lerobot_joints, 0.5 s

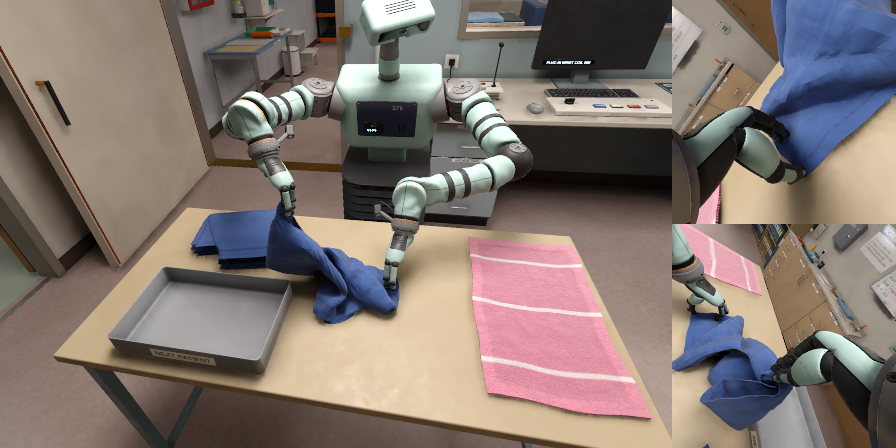R joints 93 53 -46 72 111 -91 25, 671 -166 222, 0 0 -100, 77 64 0, 0, tips 11 37 105, 19 45 106, 3 52 104. L joints 84 41 -70 89 66 -78 88, 641 61 17, 5 -1 -100, -99 14 -5, 44, tips 13 -11 104, 18 -67 106, 4 -68 105. Torso joints 156. Base. Camera 1270 76 653, -78 -18 -60, -19 98 -5
{"right_j1.pos": 93.4, "right_j2.pos": 52.7, "right_j3.pos": -45.5, "right_j4.pos": 71.6, "right_j5.pos": 111.1, "right_j6.pos": -91.2, "right_j7.pos": 24.9, "right_grip.pos": 0, "right_thumb_x.pos": 10.6, "right_thumb_y.pos": 36.7, "right_thumb_z.pos": 104.8, "right_index_x.pos": 18.9, "right_index_y.pos": 44.7, "right_index_z.pos": 106.3, "right_middle_x.pos": 3.0, "right_middle_y.pos": 51.9, "right_middle_z.pos": 103.9, "left_j1.pos": 84.4, "left_j2.pos": 41.3, "left_j3.pos": -69.6, "left_j4.pos": 89.0, "left_j5.pos": 65.5, "left_j6.pos": -78.3, "left_j7.pos": 87.6, "left_grip.pos": 55, "left_thumb_x.pos": 12.6, "left_thumb_y.pos": -11.1, "left_thumb_z.pos": 104.2, "left_index_x.pos": 17.7, "left_index_y.pos": -67.2, "left_index_z.pos": 105.5, "left_middle_x.pos": 3.5, "left_middle_y.pos": -68.2, "left_middle_z.pos": 105.1, "t1.pos": 155.7, "forward.pos": 0.0, "left.pos": 0.0, "turn_left.pos": 0.0}

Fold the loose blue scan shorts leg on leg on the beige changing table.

{"right_j1.pos": 93.5, "right_j2.pos": 52.7, "right_j3.pos": -45.6, "right_j4.pos": 71.5, "right_j5.pos": 111.1, "right_j6.pos": -91.2, "right_j7.pos": 24.8, "right_grip.pos": 0, "right_thumb_x.pos": 19.2, "right_thumb_y.pos": 79.3, "right_thumb_z.pos": 75.2, "right_index_x.pos": 13.2, "right_index_y.pos": 11.1, "right_index_z.pos": 85.4, "right_middle_x.pos": 3.6, "right_middle_y.pos": 41.6, "right_middle_z.pos": 99.2, "left_j1.pos": 84.0, "left_j2.pos": 41.0, "left_j3.pos": -69.7, "left_j4.pos": 88.7, "left_j5.pos": 65.0, "left_j6.pos": -78.0, "left_j7.pos": 87.6, "left_grip.pos": 55, "left_thumb_x.pos": 12.7, "left_thumb_y.pos": -10.8, "left_thumb_z.pos": 104.2, "left_index_x.pos": 17.8, "left_index_y.pos": -68.3, "left_index_z.pos": 104.5, "left_middle_x.pos": 3.5, "left_middle_y.pos": -68.0, "left_middle_z.pos": 105.0, "t1.pos": 155.6, "forward.pos": 0.0, "left.pos": 0.0, "turn_left.pos": 0.0}
